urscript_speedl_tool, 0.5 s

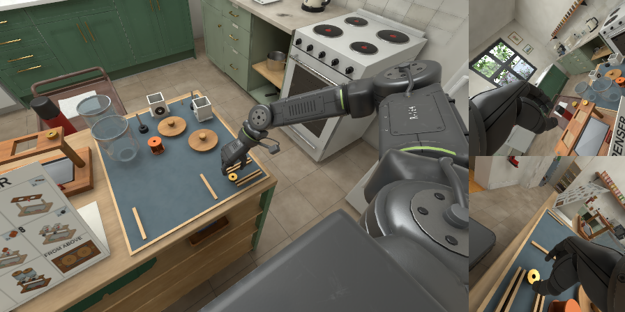R -2 563 380, 0 100 0, -91 0 -41, 27, tips 13 12 105, 13 66 106, 5 36 62, -8 34 55, -18 33 51. L -557 177 185, -10 93 36, 1 36 -93, 16, tips 13 -25 105, 20 -53 105, 5 -54 106, -8 -34 55, -18 -33 50. Base. Head -33 52. Camera 632, 0 79 61, 100 0 0

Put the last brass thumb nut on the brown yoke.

speedl(in_tool([0.000, 0.000, 0.072, 0.00, 0.00, 0.00]), a=5) # right
rq_move(168) # right
set_thumb([0.000, 0.000, 0.000]) # right
set_index([0.000, 0.000, 0.000]) # right
set_middle([0.000, 0.000, 0.000]) # right
set_ring([0.000, 0.000, 0.000]) # right
set_little([0.000, 0.000, 0.000]) # right
speedl(in_tool([0.000, 0.000, 0.000, 0.00, 0.00, 0.00]), a=5) # left
rq_move(202) # left
set_thumb([0.000, 0.000, 0.000]) # left
set_index([0.000, 0.000, 0.000]) # left
set_middle([0.000, 0.000, 0.000]) # left
set_ring([0.000, 0.000, 0.000]) # left
set_little([0.000, 0.000, 0.000]) # left
set_base([0.000, 0.000, 0.000])
set_head([0.00, 0.00])
